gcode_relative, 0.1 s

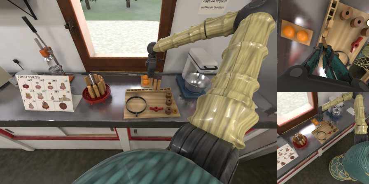R 614 -612 213, 0 -1 -100, -80 60 -1, 11. Base. Head -40 45. Camera 112 -55 753, 54 -45 -71, -64 -77 0

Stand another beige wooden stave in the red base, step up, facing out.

G91 G1 X13.5 Y13.4 Z12.6 A-0.1 B-0.1 C2.8 S0.1
